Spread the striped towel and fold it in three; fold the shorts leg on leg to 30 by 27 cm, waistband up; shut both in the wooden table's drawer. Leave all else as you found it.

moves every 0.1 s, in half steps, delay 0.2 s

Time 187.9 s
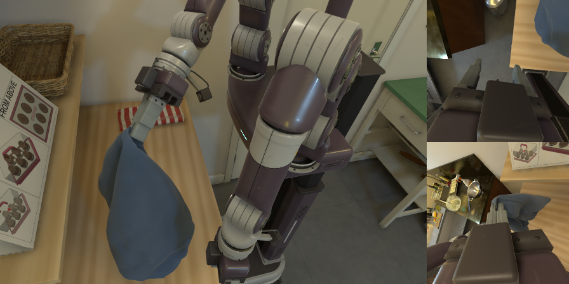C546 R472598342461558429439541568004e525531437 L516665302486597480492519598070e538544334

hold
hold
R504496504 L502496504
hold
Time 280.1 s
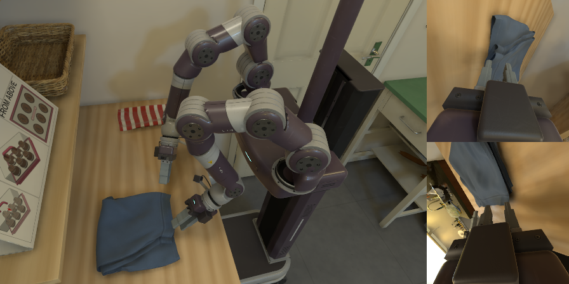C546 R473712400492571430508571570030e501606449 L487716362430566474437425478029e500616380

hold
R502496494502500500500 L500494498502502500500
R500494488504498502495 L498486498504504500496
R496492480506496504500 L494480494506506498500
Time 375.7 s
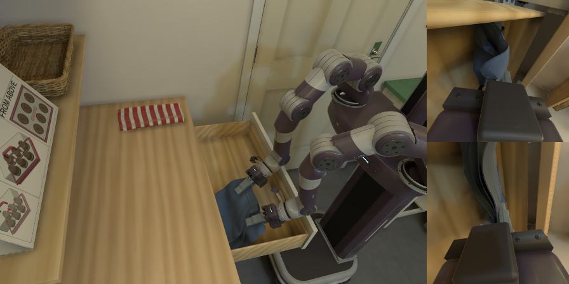C546 R546752419431559458443420482011e583649442 L552751385420560497441420488009e595648388

R524524508506500478500 L524524508508502478500
R524522508508500476500 L524522508506500478500
R522520506506500478500 L522518508506500478500
R520516504504498482500 L518516506506500480500
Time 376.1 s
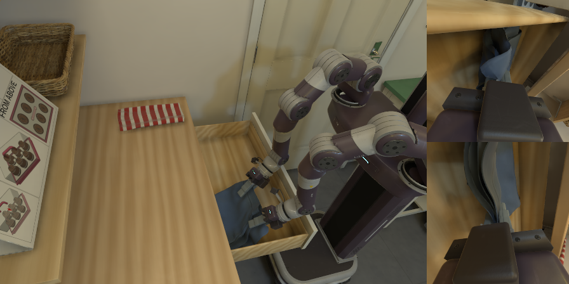C546 R551758420441571460431431479011e582648442 L557757387431572500429432484009e594647387

R516510504504498486500 L516510504504500486500
R512504504504500490500 L512506504502500490500
R506502502
R502500500500500498500
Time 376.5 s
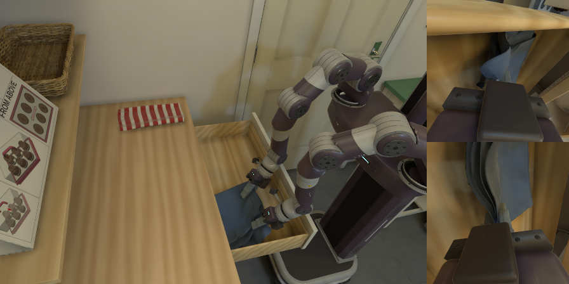C546 R554762421452579463422442476011e580647442 L561761388441581503420442482009e593645387

R502498500 L502498500
hold
hold
hold
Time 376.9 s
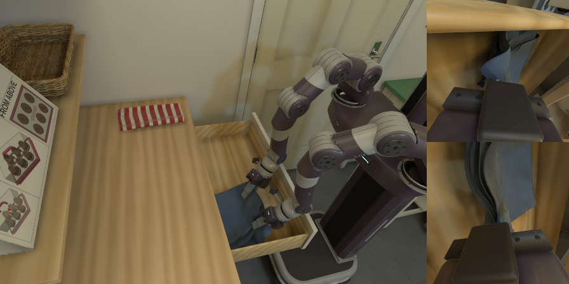C546 R555762422453581463421444476011e580646442 L561762388443582503419444482009e593645387

hold
R502500500500500498500 L502500502
R502504502 L504504502502500498500
R504506502502500496500 L504506502502502496500
R506508502502500494500 L504508502502502496500
R506510502502500494500 L504510502502500494500
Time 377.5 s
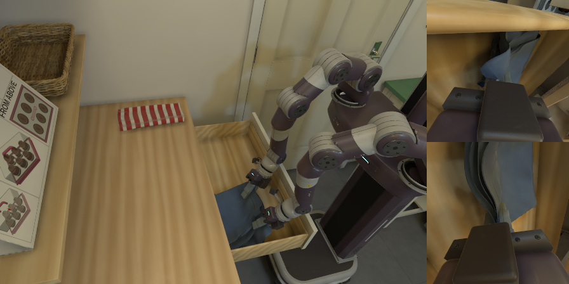C546 R555763422454581463421444476011e580647442 L562762389444583503418445482009e593645387

R506510504502500494500 L506510502502500494500
R506510504502500494500 L506508504502500494500
R504508504 L506510504
R504508504502500496500 L506508504502500496500
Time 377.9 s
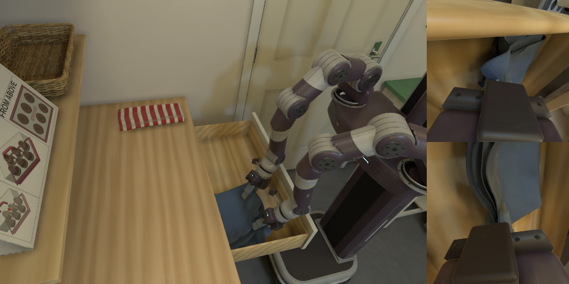C546 R556765422458583465418448475011e580648443 L563765389447585504416448482009e593647386

R506506502502500494500 L506506502
R506504500 L504504502502502496500
R504502500 L502504500
hold
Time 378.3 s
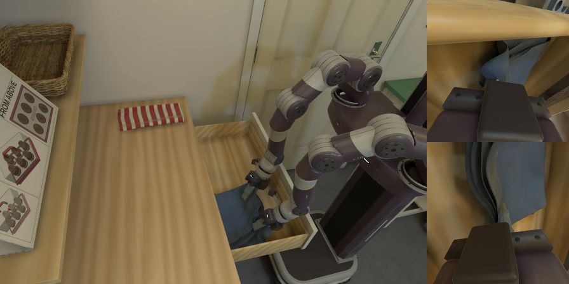C546 R557767423460585465417451475011e579649443 L563767390449586505415451481009e593648386

hold
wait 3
R502500500500500498504 L502498500500498500505
R502500500500500498510 L502498502500498500510
R502498502500500498505 L502498502500500498507
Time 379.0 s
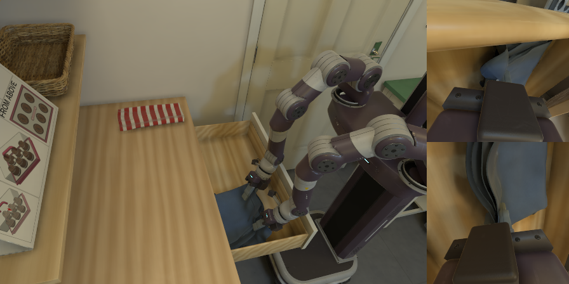C546 R557767423460585465417451475011e579649443 L563767390450586506415451482009e593648386

R502496502500500498510 L502498500500500498512
R504496502 L504496500
R508496500500500496511 L508494502500500498519
R512494502502500492500 L512492504500500494500
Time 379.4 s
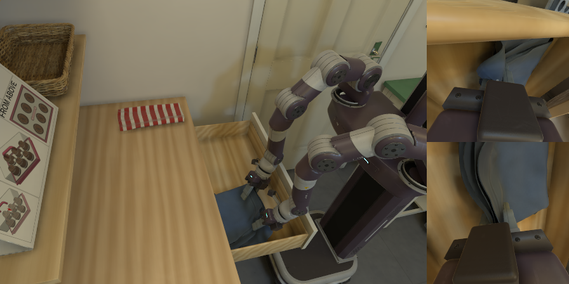C546 R557767423462586465416452475031e579648443 L564767390451587506414452481030e593648386

R516492504504500490504 L516492504502500490504
R522488506504500488500 L520488504504500486500
R524486506504500486503 L524486506504500486503
R524486506504500486500 L524486506504500486500
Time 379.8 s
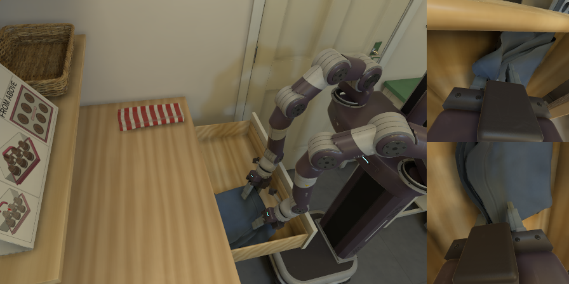C546 R560766424467588467413457474040e579646443 L566766390455589506412457481040e592645387

R524488506504500486500 L524488506504500486500
R522486504502500488500 L522486506504500488500
R522488504502500488500 L522488506504500488500
R522486504504500486500 L522488506504500486500
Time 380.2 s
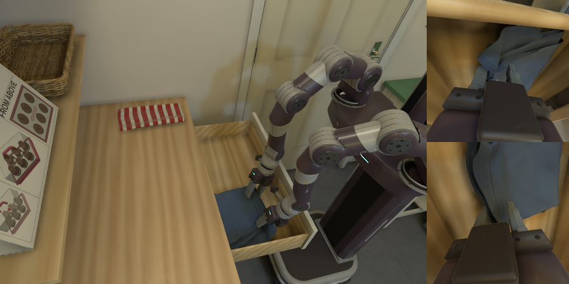C546 R565764425476592469409467473043e577641443 L571763392464593509408467480043e591640386

R522486504504500486503 L522486506502500486503
R522484506502500488500 L520482506502500488500
R520482506502498488500 L520480506504500488500
R520478504504498488500 L520478506504500488500
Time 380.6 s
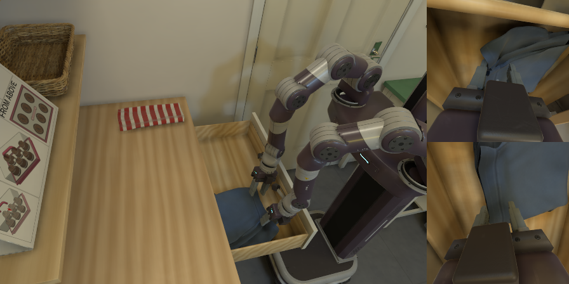C546 R569761426484595471407476473046e576637442 L575760393473596510405476479046e591636386

R518476504504500488500 L516476504504500488500
R514472502502500490500 L512474502504500490500
R506468502502500494500 L508470500502500494500
R502464500500500498500 L502464500
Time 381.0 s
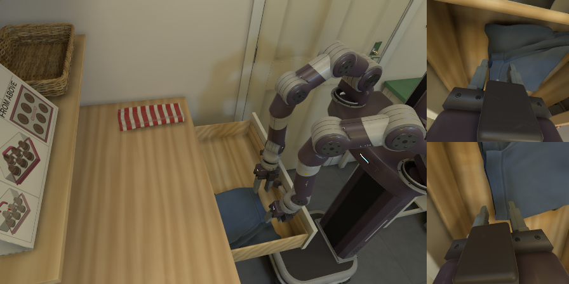C546 R573756427493596473405485472046e575632442 L579756394481597513404484479046e590631386

R498462498498500502500 L498460500498500502500
R494462498498500504500 L494460498498500506500
R492462498500500504500 L492462498
R492468498500500504500 L492470498500500502500
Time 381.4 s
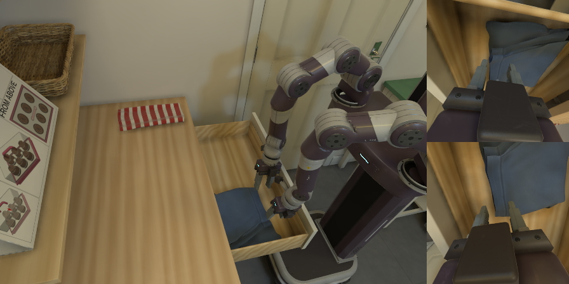C546 R572749427493596473405485472046e575625442 L578748394482598512404485478046e590624386

R494478496 L494478498500500502500
R498488498 L496488498
hold
hold
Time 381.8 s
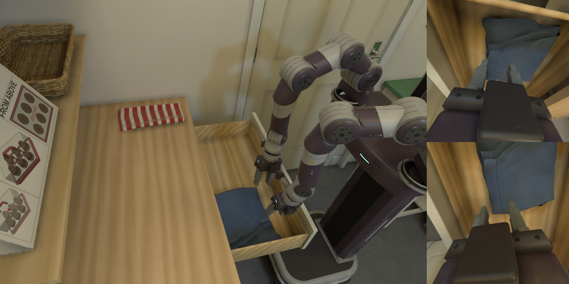C546 R570743427491596473405483472046e576618442 L577743393480597512404483479046e591617386

R502500500
R502498500500500502497 L504498500
R496488502500500504497 L506490496498500500500
R490476506502500508500 L510478490496500502500
R482462510504498514500 L514464482492502502500
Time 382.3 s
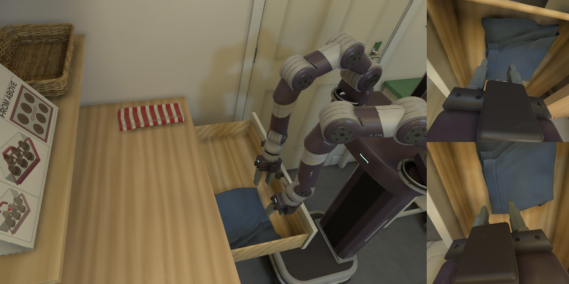C546 R570743427491596473406483472043e576618442 L577742393480597512404483479046e591617385

R476450514508498518496 L516454476490502502503
R468440516508498520500 L520446470488502502500
R462436520510498524497 L522442464488504502500
R456440522510500526500 L524444462486504502500
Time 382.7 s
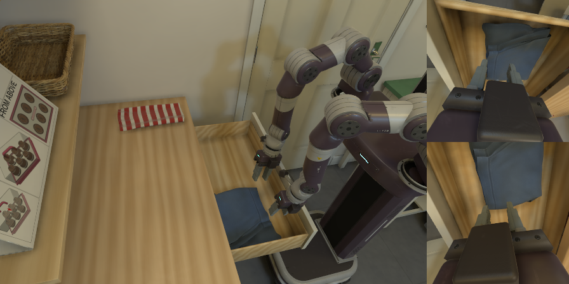C546 R566736429482595476408475470039e579611444 L579736390479597508404480480047e593610385

R452448524510500526500 L524450460486502502500
R450460524508500522500 L524460458488500502500
R448468526504502520495 L522466458492498502503
R446474526500504516500 L522472458496496502500
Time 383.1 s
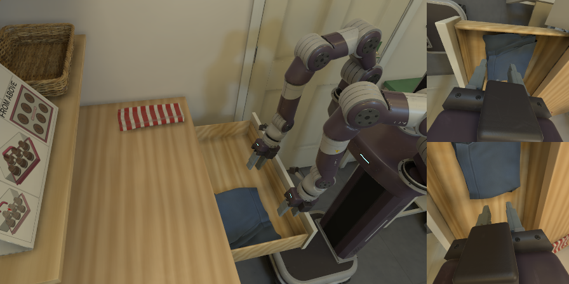C546 R557724433466592481414461467036e584601447 L583724382476597500404477484049e597599382

R446476526498504514497 L524474458498496502500
R444476528496504514500 L524474456498494502500
R442476530496504514500 L524474454498494502500
R440478530496504514500e496500518 L524476454498494502500e510480456
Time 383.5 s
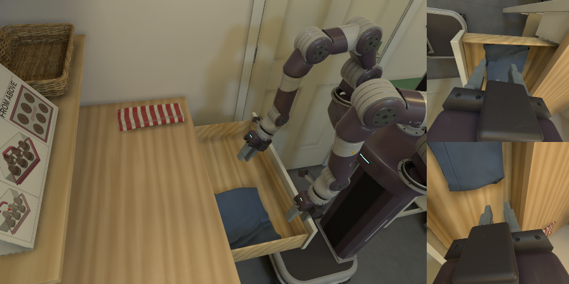C546 R546718439455588483418452469028e583599452 L588718373475597496405474483052e601593375

R436480532496506514495 L524478454498494502504
R434482534496506514500 L522480452498494502500
R432482534496504514497 L524482450498492502500
R432482534496504514500 L524482450
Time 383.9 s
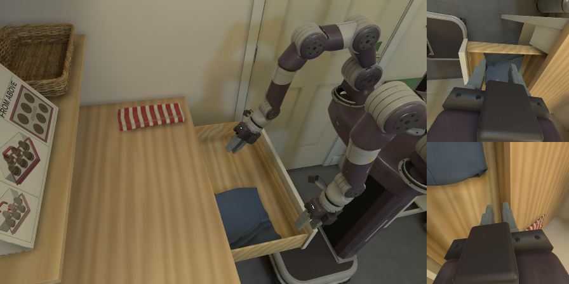C546 R532714445446582482422443473023e582599458 L592713363473596494406473479056e604588365

R428482538496504514500 L524484450500494502500
R424484541496506514500 L522486448500492502500
R424486541496506514495 L522486446498492502503
R420488541496504514500 L524488444498494502500
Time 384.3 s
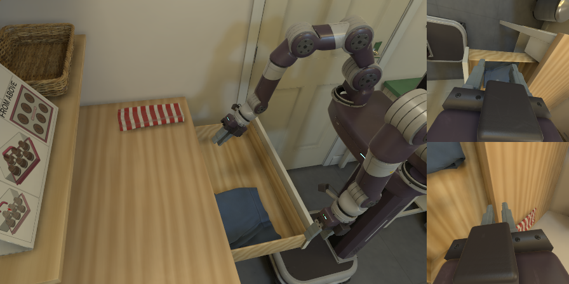C546 R517711453438576481428435477020e578602465 L597709352472596493407471475056e609585354

R420488541496504514500 L524492444498494502500
R424490541496504512500 L522494448498494500500
R436492534496504510497 L518496454498494500500
R450494526496504508500 L514496466
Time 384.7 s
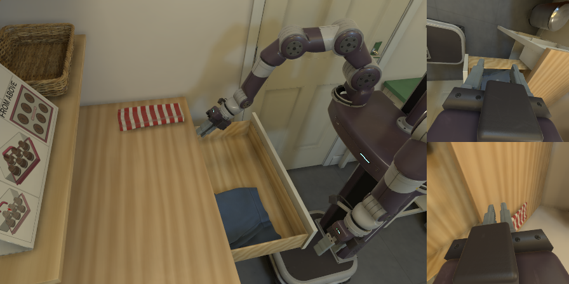C546 R500709461430569481434428481015e573607471 L601707340471595491409469471059e616583343

R466496520498504506500 L510498476
R484496510500502504500 L506498486500498500500
hold
hold
